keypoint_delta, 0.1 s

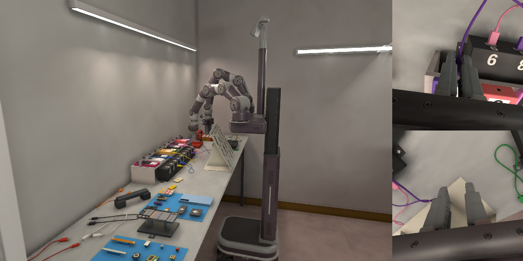R 95 441 2064, 0 100 0, 69 0 73, 25. L -21 480 2008, 1 100 -1, -29 0 -96, 10. Base. Camera 1408, 0 20 98, 100 1 0

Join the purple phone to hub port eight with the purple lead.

R502499503504500498500500502 L495507501503500512497500493 B500500500
